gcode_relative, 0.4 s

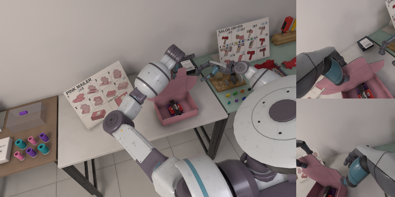R 764 -193 1044, -1 87 -50, 100 1 0, 45, tips 21 26 154, 30 91 155, 5 91 154. L 768 2 1124, -9 0 -100, -100 0 9, 9, tips 22 -41 153, 30 -70 155, 6 -70 154. Base. Camera -107 327 2029, 63 -11 -77, -29 -95 -11

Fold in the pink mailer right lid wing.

T1 G91 G1 X-10.2 Y30.6 Z3.0 A0.2 B-0.6 C0.0 S44.5
T2 G91 G1 X0.0 Y0.0 Z0.0 A0.0 B0.0 C0.0 S0.0
T2 M100 (thumb) 0.2 -4.9 0.0
T2 M100 (index) 0.0 2.9 0.1
T2 M100 (middle) -0.3 4.8 0.1
